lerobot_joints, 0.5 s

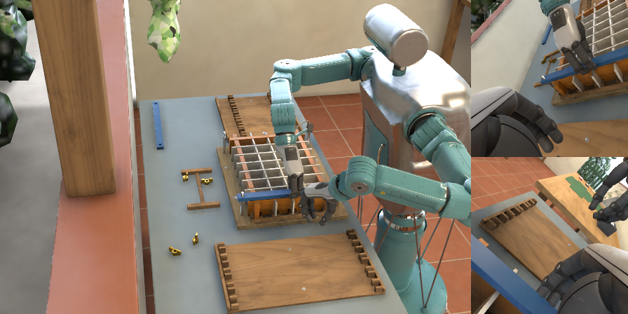R joints 102 -2 -86 78 95 -56 -12, 472 173 894, 0 1 -100, 1 100 1, 18, tips 16 29 124, 24 62 126, 7 62 125. L joints 143 87 -116 106 115 -70 -32, 469 388 968, 0 0 -100, -64 77 0, 16, tips 15 -31 124, 23 -62 126, 6 -62 126. Torso joints 186. Base. Camera 885 1473 1933, -15 -81 -56, -99 17 2
{"right_j1.pos": 101.6, "right_j2.pos": -1.8, "right_j3.pos": -86.1, "right_j4.pos": 77.5, "right_j5.pos": 94.7, "right_j6.pos": -56.2, "right_j7.pos": -12.5, "right_grip.pos": 19, "right_thumb_x.pos": 15.5, "right_thumb_y.pos": 29.1, "right_thumb_z.pos": 124.2, "right_index_x.pos": 24.2, "right_index_y.pos": 62.1, "right_index_z.pos": 125.5, "right_middle_x.pos": 6.9, "right_middle_y.pos": 62.4, "right_middle_z.pos": 125.1, "left_j1.pos": 143.1, "left_j2.pos": 86.9, "left_j3.pos": -115.5, "left_j4.pos": 106.0, "left_j5.pos": 114.9, "left_j6.pos": -70.3, "left_j7.pos": -32.0, "left_grip.pos": 16, "left_thumb_x.pos": 15.2, "left_thumb_y.pos": -31.3, "left_thumb_z.pos": 124.1, "left_index_x.pos": 23.4, "left_index_y.pos": -61.9, "left_index_z.pos": 125.5, "left_middle_x.pos": 5.9, "left_middle_y.pos": -61.9, "left_middle_z.pos": 125.7, "t1.pos": 186.4, "forward.pos": 0.0, "left.pos": 0.0, "turn_left.pos": 0.0}

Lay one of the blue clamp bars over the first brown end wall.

{"right_j1.pos": 101.1, "right_j2.pos": -2.1, "right_j3.pos": -86.3, "right_j4.pos": 77.0, "right_j5.pos": 94.4, "right_j6.pos": -55.9, "right_j7.pos": -12.9, "right_grip.pos": 4, "right_thumb_x.pos": 18.3, "right_thumb_y.pos": 53.7, "right_thumb_z.pos": 115.8, "right_index_x.pos": 21.9, "right_index_y.pos": 49.2, "right_index_z.pos": 121.1, "right_middle_x.pos": 5.9, "right_middle_y.pos": 51.2, "right_middle_z.pos": 120.6, "left_j1.pos": 143.1, "left_j2.pos": 86.9, "left_j3.pos": -115.5, "left_j4.pos": 106.0, "left_j5.pos": 114.9, "left_j6.pos": -70.3, "left_j7.pos": -32.0, "left_grip.pos": 16, "left_thumb_x.pos": 15.3, "left_thumb_y.pos": -31.3, "left_thumb_z.pos": 124.1, "left_index_x.pos": 23.4, "left_index_y.pos": -62.0, "left_index_z.pos": 125.5, "left_middle_x.pos": 5.9, "left_middle_y.pos": -61.9, "left_middle_z.pos": 125.7, "t1.pos": 186.5, "forward.pos": -0.1, "left.pos": -0.1, "turn_left.pos": 0.0}
